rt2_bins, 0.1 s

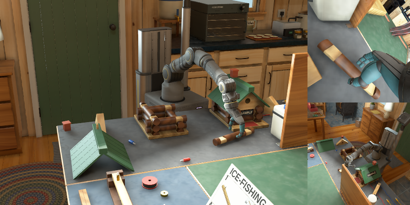R 636 -18 841, -24 -1 -97, 97 6 -24, 47, tips 12 9 104, 17 69 106, 3 69 105. Base. Camera 1806 -1110 1573, -82 46 -35, 49 87 0

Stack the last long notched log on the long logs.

0 128 128 126 128 128 128 103 128 128 128 128 128 128 128 128 128 128 128 128
